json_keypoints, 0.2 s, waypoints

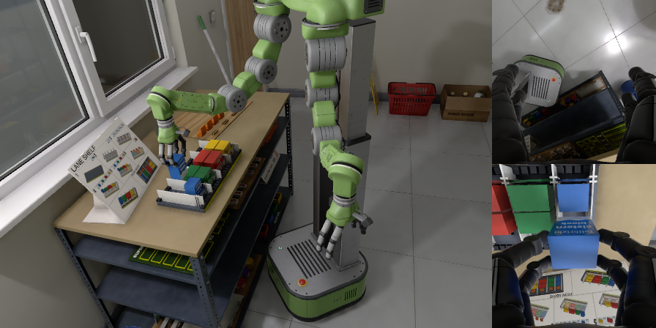R 582 -61 209, 0 1 -100, 64 77 0, 52, tips 18 -34 146, 18 34 146, -18 34 146, -18 -34 146. L 211 528 144, 0 0 -100, 97 26 0, 126, tips 18 74 147, 18 -74 147, -18 -74 147, -18 74 147. Base. Camera 667 1171 957, -24 -79 -56, -93 35 -10
{"right": {"points": [582.5, -61.4, 329.4, 559.4, -88.4, 209.3, 605.4, -32.7, 209.6], "thumb": [18.4, -34.1, 146.1], "index": [18.4, 34.2, 145.9], "middle": [-18.4, 34.0, 145.9], "ring": [-18.4, -34.4, 145.9]}, "left": {"points": [210.8, 527.8, 263.6, 281.8, 546.9, 143.9, 140.7, 508.8, 143.4], "thumb": [18.4, 74.0, 146.6], "index": [18.4, -74.1, 146.5], "middle": [-18.4, -74.1, 146.5], "ring": [-18.4, 74.1, 146.5]}, "base": [0.0, 0.0, 0.000]}

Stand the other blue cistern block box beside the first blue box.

{"right": {"points": [581.9, -60.5, 320.5, 563.5, -81.8, 200.4, 600.0, -37.6, 200.6], "thumb": [18.3, -19.3, 142.4], "index": [18.4, 12.5, 140.9], "middle": [-18.4, 12.4, 140.9], "ring": [-18.4, -12.3, 140.3]}, "left": {"points": [212.1, 528.4, 263.0, 283.0, 547.5, 143.2, 142.0, 509.4, 142.8]}, "base": [0.0, -0.1, 0.000]}
